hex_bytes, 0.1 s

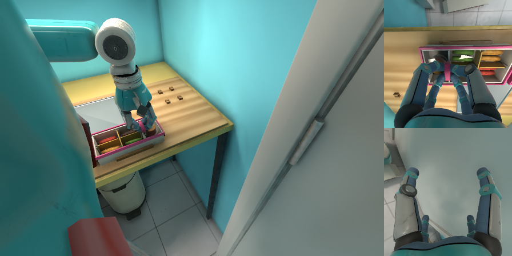R 316 547 -297, 47 66 58, 86 -20 -48, 126, tips 0 -73 123, 72 0 123, 0 72 123, -72 0 123. L -140 318 351, 0 100 1, -28 1 -96, 14, tips 0 12 122, 16 0 122, 0 -15 122, -13 0 122. Base. Head 52 43. Camera 1237, 0 68 73, 100 0 0

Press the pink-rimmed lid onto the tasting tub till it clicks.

8008008008008008000008008008008008008008008008008008008007FF7FE814800800800FFF800800800800800800800800800800800800800800800800800
